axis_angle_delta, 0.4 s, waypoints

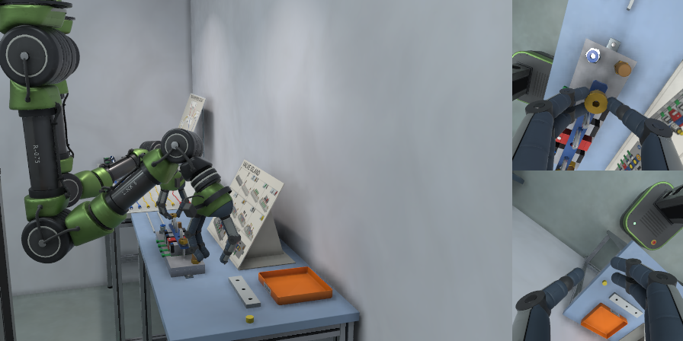R 402 -358 1042, 0 0 -100, -71 70 0, 35, tips 0 -27 145, 12 25 147, -12 25 147. L 430 408 912, -3 -1 -100, 95 31 -3, 20, tips 0 19 145, 12 -19 147, -12 -18 146. Base. Camera 168 -1431 1453, 29 94 -21, 96 -29 0

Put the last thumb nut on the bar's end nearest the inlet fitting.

right position: 0.0 0.0 0.0; rotation: -0.97 -0.23 0.00 0.1; gripper: 3.5; thumb: 0.0 0.0 0.1; index: 0.0 0.0 0.0; middle: 0.0 0.0 0.0
left position: 0.0 -0.1 -0.7; rotation: -0.24 0.96 -0.14 0.1; gripper: 0.6; thumb: 0.0 -1.2 -0.4; index: 0.0 1.1 -0.3; middle: 0.0 0.9 -0.3
base: 0.0 0.0 0.0
